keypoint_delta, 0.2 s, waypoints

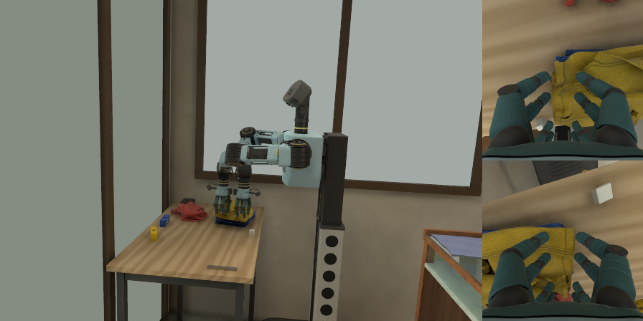R 31 570 1831, 0 100 0, -33 0 -94, 38, tips 19 -27 131, 19 27 131, -19 27 131, -19 -27 131. L -75 570 1868, 0 100 0, 34 0 94, 38, tips 19 27 131, 19 -27 131, -19 -27 131, -19 27 131. Base. Camera 1450, 1 16 99, 100 -4 0

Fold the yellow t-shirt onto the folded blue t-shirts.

R501507501500499501499499501t500500500i500500501m500500500r500500501 L501507502500499506496499498t500500500i500500500m500500500r500500500 B500500500
